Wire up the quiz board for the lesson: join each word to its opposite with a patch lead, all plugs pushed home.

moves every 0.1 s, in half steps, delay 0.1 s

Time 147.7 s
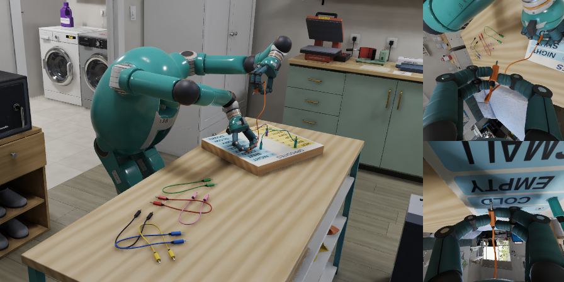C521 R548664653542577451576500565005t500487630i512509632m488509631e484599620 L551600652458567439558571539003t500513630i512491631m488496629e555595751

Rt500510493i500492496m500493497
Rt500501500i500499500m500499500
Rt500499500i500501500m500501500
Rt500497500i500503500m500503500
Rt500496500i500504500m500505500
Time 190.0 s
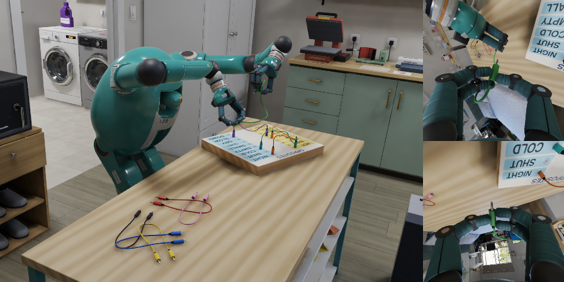C521 R533631636548580464572487568005t500488630i512510631m488510630e461579602 L552600652458567438558572539002t500512630i512490631m488495629e555595751

R550576553e579540561
R543578540498500502500
R535570529500500500500
R526564520
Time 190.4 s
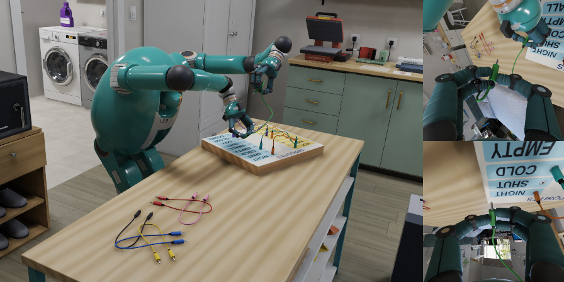C521 R544650649541577451576501565005t500488630i512510631m488510630e480587617 L552600652458567438558572539002t500512630i512490631m488495629e554595750

R517554510
R508542503
R502528500
R500516500
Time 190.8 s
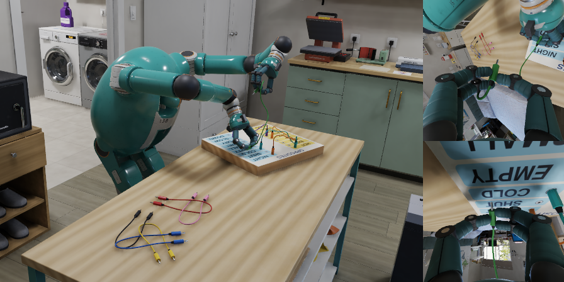C521 R548662652541577451576500565005t500488630i512510631m488510630e484595621 L552600652458567438558572539002t500512630i512490631m488495629e554595750

R500508500
R500502500
hold
hold
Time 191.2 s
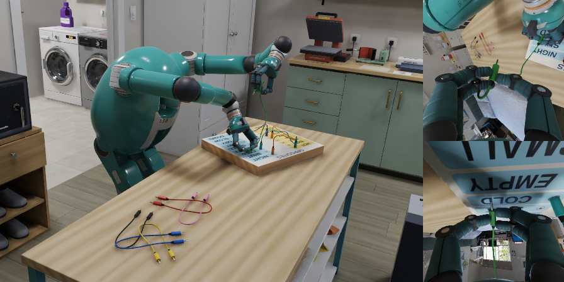C521 R549664652542577451576500565005t500488630i512510631m488510630e485597621 L552600652458567438558572539002t500512630i512490631m488495629e554595750

Rt500509494i500493497m500493496
Rt500501500i500499500m500499500
Rt500498500i500501500m500501500
Rt500497500i500503500m500503500
Rt500496500i500505500m500505500
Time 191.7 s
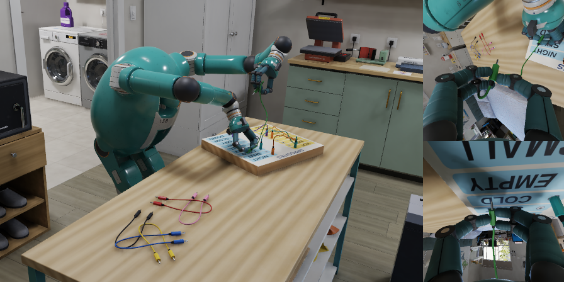C521 R548664652542577451576500565007t500487631i512510631m488510631e485597621 L552600652458567438558572539002t500512630i512490631m488495629e554595750

Rt500492500i500509500m500508500
Rt500491500i500511500m500510500 Li500508495
Rt500493499
hold
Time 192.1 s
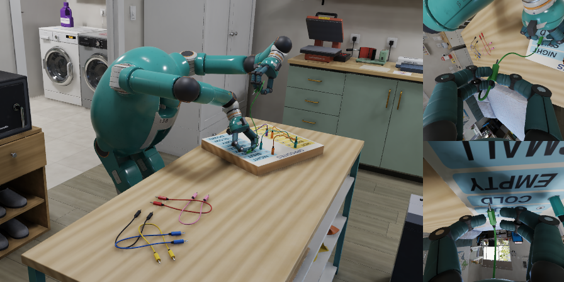C521 R548664652542577451576500565021t500480631i512518631m488517631e485596621 L552600652458567438558572539002t500512630i512490631m488495629e554595750

Rt500499499
hold
Ri500500499
hold
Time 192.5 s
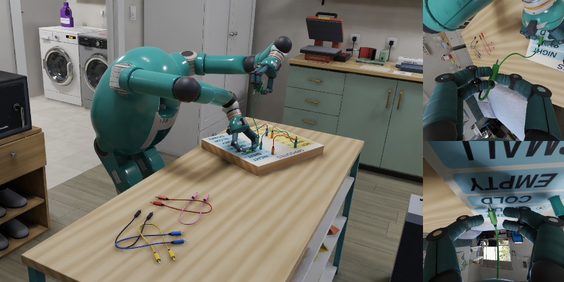C521 R548664652542577451576500565029t500476629i512523631m488522631e485597621 L552600652458567438558572539002t500512630i512490631m488495629e554595750

hold
R500500500504500503500 L498494498
R498498502507500507500 L495482495
R496494503513500512500 L491472493
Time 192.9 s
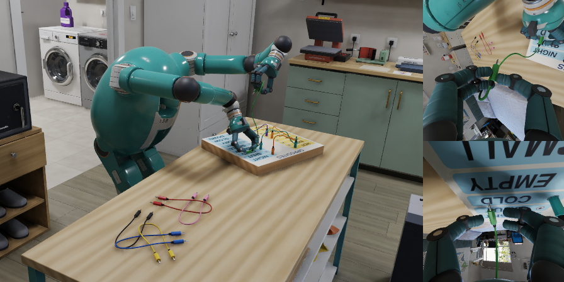C521 R548664652541578453576500565029t500476629i512523630m488522631e484596620 L551599651458567438558572539002t500512630i512490631m488495629e554595750

R493492507518500515500 L491468493
R493492507522500517500 L491470493
R493492507524500519500 L491472493
R495494507522500519500 L495478493
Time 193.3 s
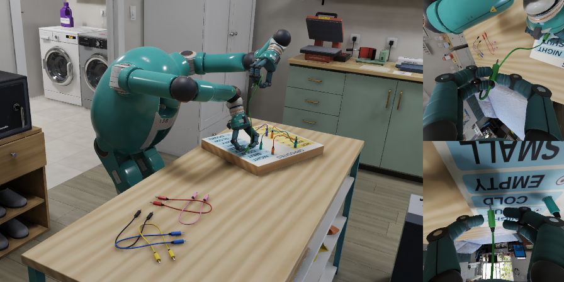C521 R547663654531588464576500565029t500476629i512523630m488522631e482596618 L549592650458567438558572539002t500512630i512490631m488495629e553591748

R495494505518500515500e495496493 L499490496
R496496503515500512500 Le500492500
R497496504511500510500
R497496504507500505500
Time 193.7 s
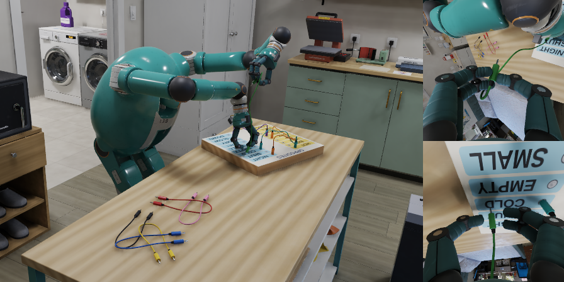C521 R545662655522594475576500565029t500476629i512523630m488522631e481595616 L549590649458567439558572539002t500512630i512490631m488495629e553589746

R498500502504500503500
R500500500
hold
hold
